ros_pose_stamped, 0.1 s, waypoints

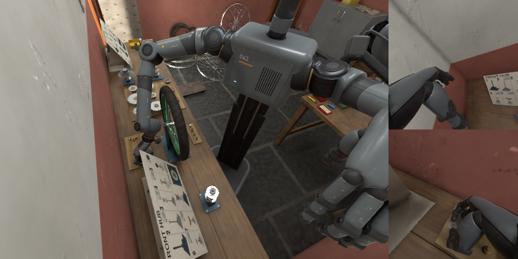R 513 -329 9, 11 34 -93, 86 -50 -8, 7, tips 17 29 107, 25 61 109, 6 44 67, -13 41 60. L 560 233 641, 0 0 -100, -100 0 0, 96, tips 17 13 122, 29 -106 123, 6 -107 125, -18 -107 121. Base. Camera 757 111 892, -53 -32 -79, -56 83 5
right_pose: {position: {x: 0.5130, y: -0.3295, z: 0.0090}, orientation: {x: -0.855, y: -0.486, z: -0.134, w: 0.124}}
right_gripper: {position: 0.0066}
right_thumb: {thumb_x: 0.0171, thumb_y: 0.0294, thumb_z: 0.1074}
right_index: {index_x: 0.0252, index_y: 0.0608, index_z: 0.1093}
right_middle: {middle_x: 0.0056, middle_y: 0.0442, middle_z: 0.0671}
right_ring: {ring_x: -0.0133, ring_y: 0.0406, ring_z: 0.0596}
left_pose: {position: {x: 0.5602, y: 0.2328, z: 0.6407}, orientation: {x: 0.707, y: -0.707, z: 0.000, w: 0.000}}
left_gripper: {position: 0.0960}
left_thumb: {thumb_x: 0.0169, thumb_y: 0.0127, thumb_z: 0.1219}
left_index: {index_x: 0.0291, index_y: -0.1060, index_z: 0.1235}
left_middle: {middle_x: 0.0056, middle_y: -0.1069, middle_z: 0.1246}
left_ring: {ring_x: -0.0180, ring_y: -0.1070, ring_z: 0.1210}
base: {forward: 0.0000, left: 0.0000, turn_left: 0.000}

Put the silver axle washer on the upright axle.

right_pose: {position: {x: 0.5130, y: -0.3295, z: 0.0245}, orientation: {x: -0.855, y: -0.486, z: -0.133, w: 0.125}}
right_gripper: {position: 0.0000}
right_thumb: {thumb_x: 0.0180, thumb_y: 0.0313, thumb_z: 0.1065}
right_index: {index_x: 0.0252, index_y: 0.0576, index_z: 0.1074}
right_middle: {middle_x: 0.0056, middle_y: 0.0442, middle_z: 0.0670}
right_ring: {ring_x: -0.0132, ring_y: 0.0413, ring_z: 0.0588}
left_pose: {position: {x: 0.5600, y: 0.2330, z: 0.6413}, orientation: {x: 0.707, y: -0.707, z: 0.000, w: 0.000}}
base: {forward: 0.0002, left: 0.0000, turn_left: -0.001}
